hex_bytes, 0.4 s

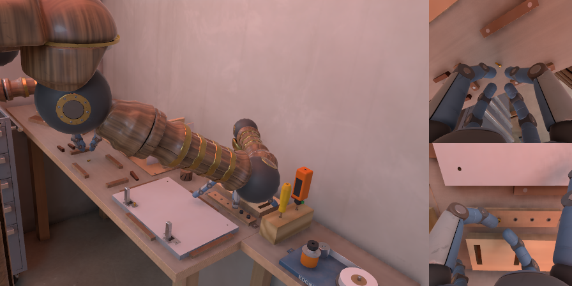R 153 784 1236, 0 100 0, 5 0 100, 19, tips 0 -20 163, 144 0 160, 0 19 163, -143 0 160. L -450 745 1511, 0 100 0, 85 0 -53, 30, tips 0 25 179, 25 0 179, 0 -24 179, -25 0 179. Base. Camera 822, 4 41 91, 99 -10 0

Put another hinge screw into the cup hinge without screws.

8007FA805800800800E6C8008008008008008008008008008008008007FD80382C7FE7FA636D94800800800800800800800800800800800800800800800
